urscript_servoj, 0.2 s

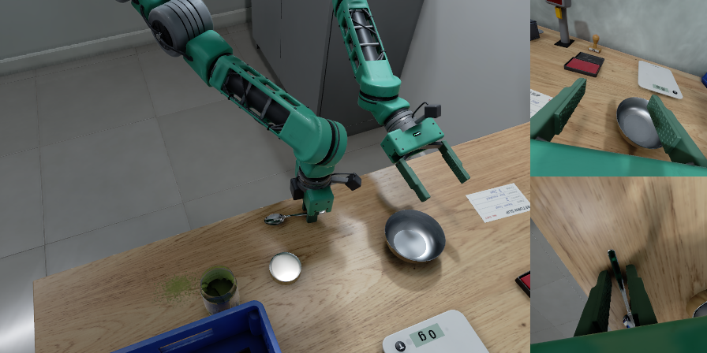R joints -34 -13 67 31 148 103 -89, 408 35 -2, 0 0 -100, 100 1 0, 22. L joints -3 -66 65 78 94 20 80, 474 281 122, 94 25 -25, 25 -97 0, 90. Torso joints 327. Base. Camera 877 -154 781, -60 12 -79, 21 98 -1
servoj([-0.5868, -0.2200, 1.1723, 0.5367, 2.5805, 1.7974, -1.5575]) # right
rq_move(201) # right
servoj([-0.0546, -1.1494, 1.1410, 1.3642, 1.6448, 0.3531, 1.3936]) # left
rq_move(36) # left
set_torso([0.327])
set_base([0.000, 0.000, 0.0000])

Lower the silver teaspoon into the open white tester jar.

servoj([-0.5867, -0.2182, 1.1660, 0.5354, 2.5842, 1.7897, -1.5541]) # right
rq_move(225) # right
servoj([-0.0547, -1.1522, 1.1416, 1.3665, 1.6450, 0.3532, 1.3933]) # left
